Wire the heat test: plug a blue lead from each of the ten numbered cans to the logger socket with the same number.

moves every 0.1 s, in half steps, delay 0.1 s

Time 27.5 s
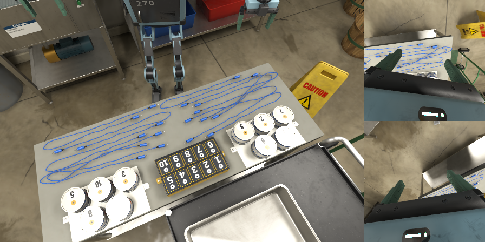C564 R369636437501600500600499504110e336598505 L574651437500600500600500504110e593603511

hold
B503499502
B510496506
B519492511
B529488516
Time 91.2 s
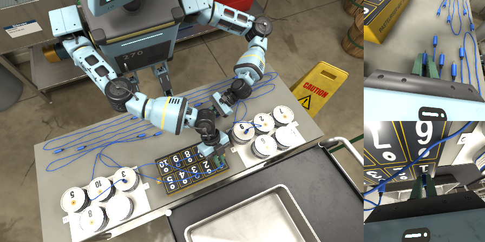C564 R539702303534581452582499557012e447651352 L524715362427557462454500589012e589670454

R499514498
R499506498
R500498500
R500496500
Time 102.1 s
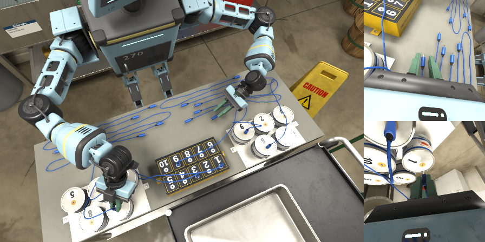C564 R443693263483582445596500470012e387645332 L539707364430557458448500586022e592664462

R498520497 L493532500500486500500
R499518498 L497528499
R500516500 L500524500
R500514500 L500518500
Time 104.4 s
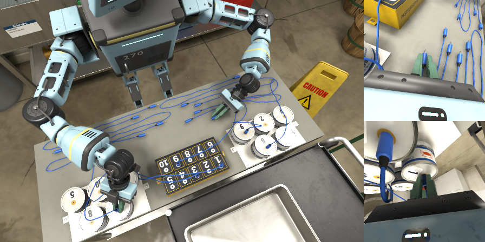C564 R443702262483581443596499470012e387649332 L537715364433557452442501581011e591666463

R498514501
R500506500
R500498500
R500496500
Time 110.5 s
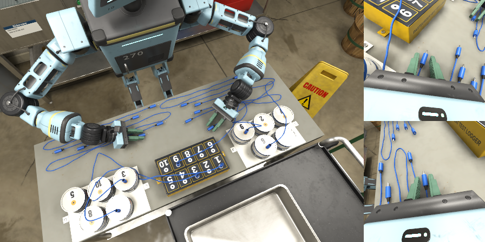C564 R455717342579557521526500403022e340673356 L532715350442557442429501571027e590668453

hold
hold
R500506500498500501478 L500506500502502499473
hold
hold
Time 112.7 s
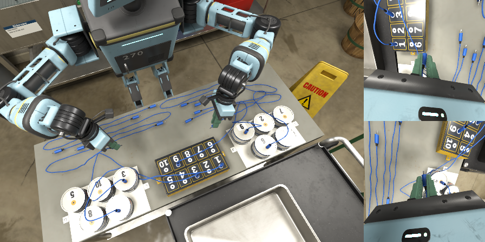C564 R440678313530595497575475439012e354648342 L532680338487595472487526596011e581641420

R452482410461472533500 L497466445508528448500
R452484410460472534500e511474495 L497482441507530449500
R454490409460472534500 L498512447507530449500
R457500414461472533500 L497536457507530449500e438490451
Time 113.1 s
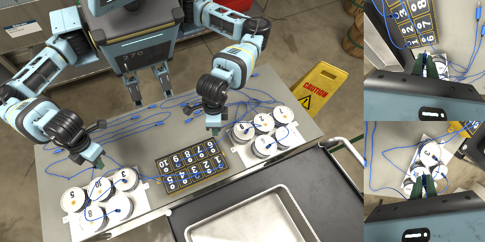C564 R428674290507595469593483467012e358642340 L531676325523595477521518596011e562630401

R467538434461472533500 L498554471508530451500e447502459
R479572457464474529500 L500560484506528456500e460510468
R490580476473480521500 L499556491504520467500
R494564487482488513500 L499540494502512480500
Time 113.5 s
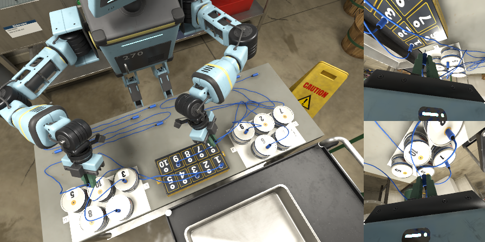C564 R423685280496584447599497487012e356647341 L531687320548584475543502590011e553632394

R499544494492494507500 L501528497502506492500
R499528498 L501516497
R500512500 L500508500500500500500
hold
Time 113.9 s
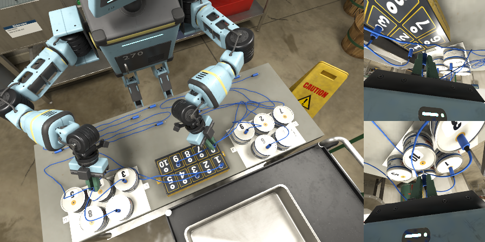C564 R422692279494582444600500490012e355650341 L531692320551582474546500589011e552634393

hold
hold
R502512499 L503512501
R503524498 L506524499
R503526498 L504526500
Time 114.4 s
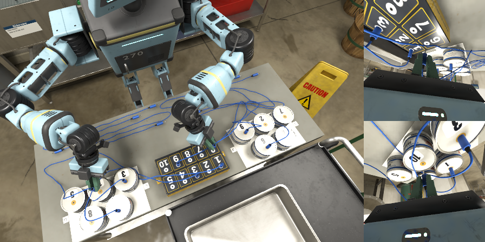C564 R422694279494582444600500490012e355651341 L531694320551582474546500589011e552636392

R502520499 L502518499
R500516500e500498500 L500516500
R500514500 L500514500
R500512500 L500512500
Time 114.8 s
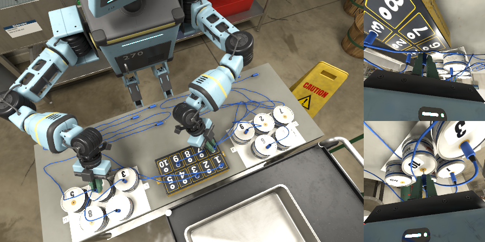C564 R423698279494583444600500490012e356652341 L532697320551582474545500589011e552637392

R500512500 L500512500
R500512500 L500512500
R500514500500500500500 L500514500
R500514500 L500514500
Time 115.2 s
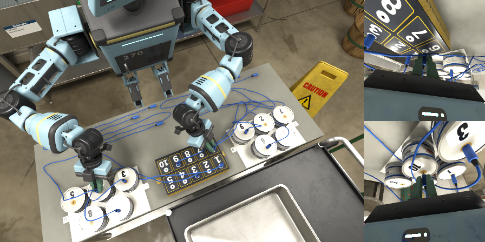C564 R423700279495582443600500490012e355652341 L532699320551582474545500589011e552639392

hold
hold
R499514498 L500516500
R499522498 L500524500
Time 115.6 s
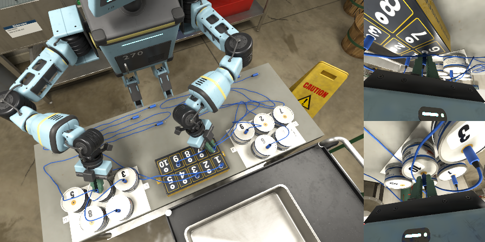C564 R423701279495582443600500490012e355653341 L532700320551582473545500589011e552639392

R497528499 L501528502
R497532499 L501532502
R497534499 L501534502
R497528499 L499530503
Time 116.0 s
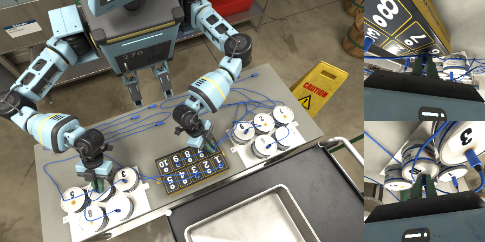C564 R423702279495581441600499490012e355654341 L532701320552581472545501589011e552640392

R497530499
R497528499
R497522499 L501524502
R499514498 L501516502e500498500
R499504498 L500506500
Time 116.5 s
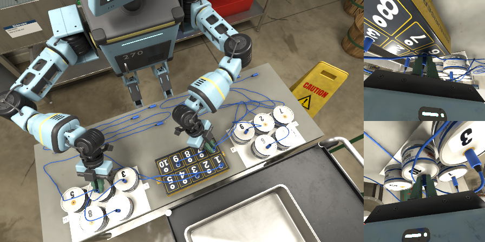C564 R423702279495581441600499490012e355654341 L532701320552581472545501589011e552640392

R499496498 L500498500
L500496500
R500494500
hold
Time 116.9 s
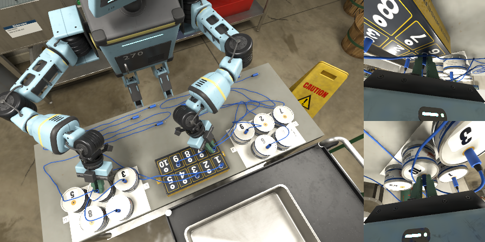C564 R423702279495582444600500490012e355653341 L532701320551582474545500589011e552639392

hold
R500496500498500501510 L500498500500500500510
R500498500
R500500500 L500500500
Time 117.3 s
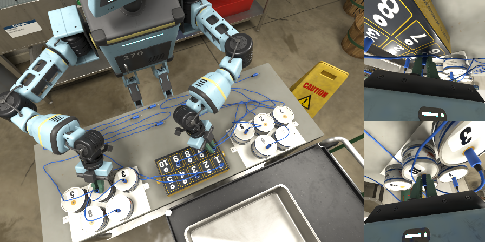C564 R423701278494582443600500490022e356653341 L532701320551582474545500589021e552639392

R499506503 L498506501
R501494506 L497498502
R502476511 L493484504
R502454522 L488470507
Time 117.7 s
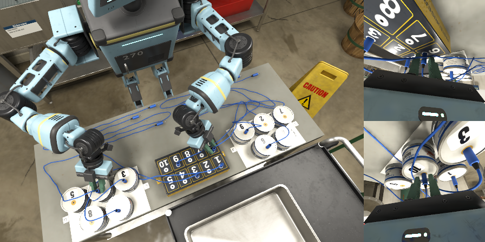C564 R423699280494582443600500490022e355652341 L531699320551582474545500589021e552638392

R505436532502502499500 L483460510
R513424541507504496500e505466497 L479450512500496507500
R526424550514508489500e510464494 L479446515499492517500
R542456566525516480500e522478489 L481446523499484533500e527478521
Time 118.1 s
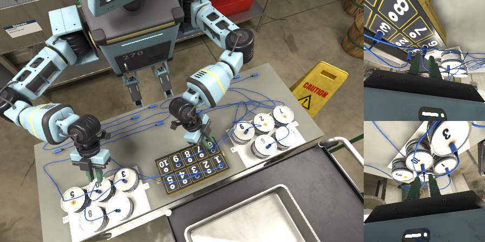C564 R426683288496585448599496487022e356646341 L527689323546585475543503590021e553633393

R555494579537524473500e528498488 L479452531500478547500e540486527
R561514582544526469500e526510489 L476472541500474554500e552504536
R561526582548528466500e518520491 L472500550499474557500e560526541
R560528583548528466500e511526495 L471518553499472557500e564540548
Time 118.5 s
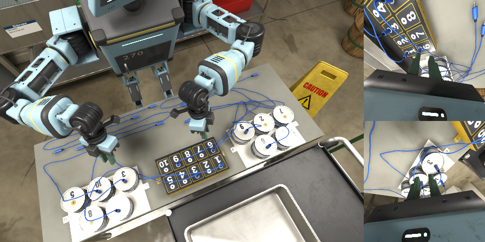C564 R437684304507596472593484468022e360646339 L522682330520596480525515596021e560632399

R560526583546528465500e504530500 L470524555499472557500e563548553
R560526583545528466500e498534504 L469526554499474557500e562552560
R560528583545530466500e494540506 L471530553499474557500e559558567
R560528583546528465500e489542509 L471530553499474557500e555560574
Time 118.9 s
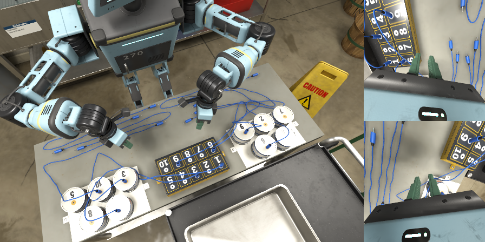C564 R452690325532595505575478438022e361654339 L515688343477595478493521598021e577645414

R558526584546528465500 L471530553500474558500e552560581
R560526583546528465500 L472532550500474558500
R560528583545528466500 L472538547499474557500
R558532580543528467500 L479544539498474555500
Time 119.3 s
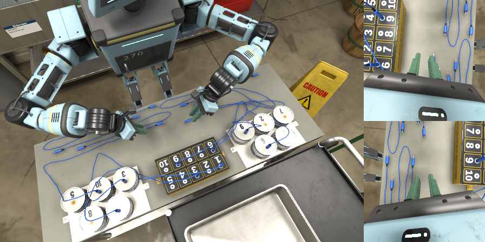C564 R465695343558577525554486417022e358665342 L509695354445577470466512593021e586658432

R551540572541526468500 L485552530499476552500
R536550551532520476500 L492548517498482539500
R521552527519512486500e491536520 L494540509499490522500
R510542513 L496528505499496510500
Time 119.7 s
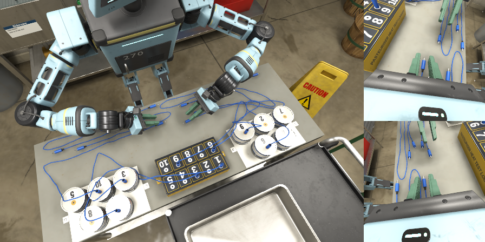C564 R473705355575558532539500408022e356677347 L506705359429559460452501587021e588669445

R503526505501500497500 L499518503
R501514502
R500504500500500500500 L500502500
hold
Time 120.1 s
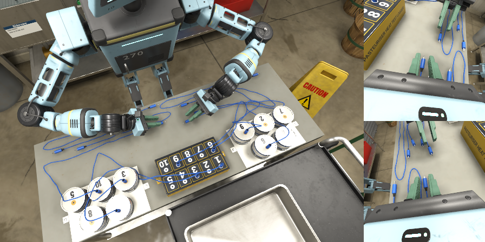C564 R474709356576557532539500408022e356678348 L506707359429557460451501587021e588670446

hold
R503516505 L498516501
R506530510500502500500 L498530504500502500500
R505534509 L499534503
R502528503 L500528500
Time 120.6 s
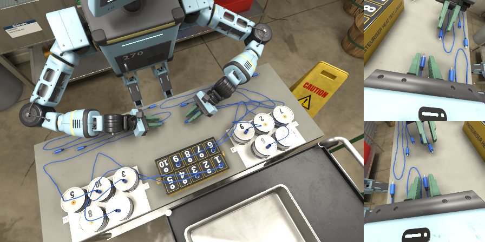C564 R475714357576557531538500408022e357681349 L506712360428557460452501588021e587672446

R500522500 L500522500
R499518498 L500518500
R499512498 L500512500
hold
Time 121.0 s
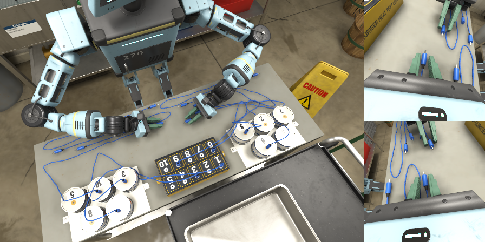C564 R475716357576557531538500408022e357682349 L506715360428557460452501588021e587674446

R499512498
R499512498499500503478 L500506500502500499479
hold
R501510497
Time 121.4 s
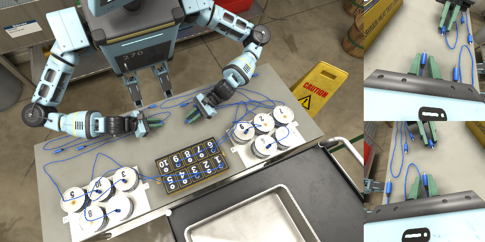C564 R475716358576556532538500408012e357683349 L506715360428557460452500588012e587674446

hold
hold
hold
hold
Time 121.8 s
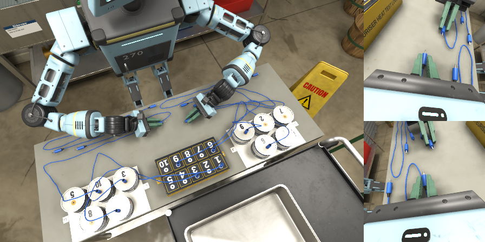C564 R475716358576556532539500408012e357683349 L506715360428557461452500588012e587674446

R502502492 L507494496
R502490487 L510480494
R503466482493498504500 L516450495499504494500
R503440482486492508500 L521426496498510485500e513450490
R503424482475484517500 L527406498498518471500
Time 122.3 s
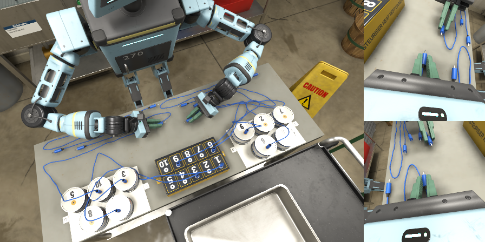C564 R475711355574559531540498408012e359679346 L509708359430560462454503589012e588668445

R503416477465476524500 L535398495498522459500
R504414472460474527500e560420452 L545400494497526453500
R505418466459472529500e567414457 L558410491496528451500
R508428455459472529500 L578434490498528450500
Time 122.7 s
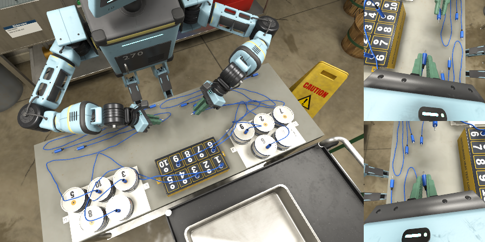C564 R476693349557579524557483419012e371662336 L517687358446579471473517595012e589653437

R510440440458472528500 L599462489497528448500
R512456427458472528500 L609480487497528448500
R515466421458472528500 L613484485497528448500
R514472419458474528500 L613486485495528449500
